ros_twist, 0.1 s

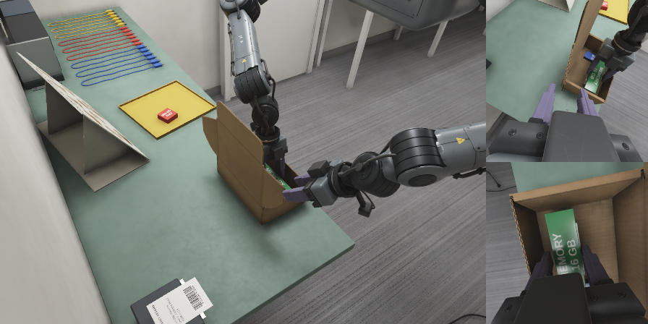R 417 47 869, 0 28 -96, 100 2 1, 54. L 490 215 1024, 21 -67 -71, -94 -34 3, 40. Base. Camera 891 580 1622, -41 -59 -70, -84 54 3

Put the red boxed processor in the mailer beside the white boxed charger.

right_twist: {linear: {x: -0.003, y: -0.030, z: 0.200}, angular: {x: 0.01, y: 0.09, z: -0.09}}
right_gripper: {position: 0.070}
left_twist: {linear: {x: 0.000, y: 0.000, z: 0.000}, angular: {x: 0.00, y: 0.00, z: 0.00}}
left_gripper: {position: 0.040}
cmd_vel: {linear: {x: 0.000, y: 0.000}, angular: {z: 0.00}}
